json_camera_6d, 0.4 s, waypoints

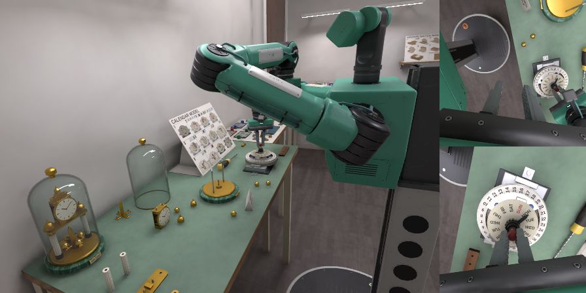R 195 -14 1234, 7 94 33, -99 10 -6, 14. L 244 -136 980, 7 94 34, -67 -21 71, 32. Base. Camera 1383, -7 -94 -34
{"right": {"position": [0.195, -0.014, 1.234], "rotation": [0.089, 0.328, -0.941, -0.993, 0.099, -0.060], "gripper": 0.014}, "left": {"position": [0.244, -0.136, 0.980], "rotation": [-0.740, 0.282, -0.611, -0.669, -0.208, 0.714], "gripper": 0.032}, "base": [0.000, 0.000, 0.000]}

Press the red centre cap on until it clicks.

{"right": {"position": [0.195, -0.005, 1.237], "rotation": [0.090, 0.328, -0.940, -0.993, 0.099, -0.060], "gripper": 0.000}, "left": {"position": [0.244, -0.136, 0.979], "rotation": [-0.740, 0.282, -0.611, -0.669, -0.208, 0.714], "gripper": 0.032}, "base": [0.000, 0.000, 0.000]}
